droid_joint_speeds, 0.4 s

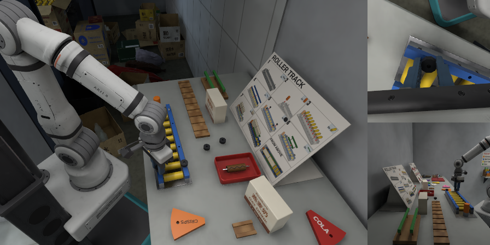R joints 70 -8 138 0 51 -56, 158 -271 63, 0 0 -100, 25 97 0, 23. Torso joints 360. Base. Camera -152 -588 683, 60 41 -69, 56 -83 -1

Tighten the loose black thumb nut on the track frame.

[-0.01, 0.00, 0.00, -0.01, 0.00, 1.89, 0.84, 0.000, 0.000, 0.000, 0.000]
